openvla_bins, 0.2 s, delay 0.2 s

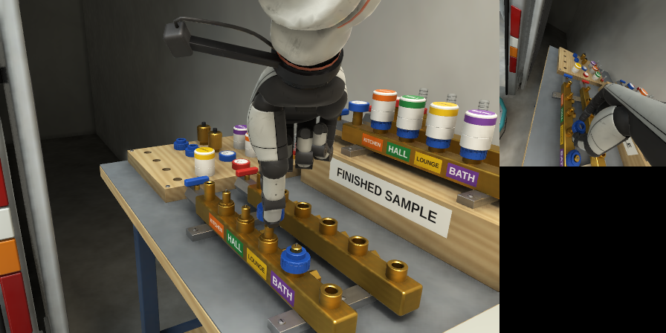R 27 45 545, -2 94 35, 0 -35 94, 14, tips 22 43 176, 22 93 178, 10 64 89, -15 61 79, -31 59 72. Base. Camera 1202, 2 -94 -34

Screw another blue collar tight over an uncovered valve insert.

128 135 131 128 128 128 0 128 128 128 128 128 128 128 128 128 128 128 128 128 128 128 128 128 128
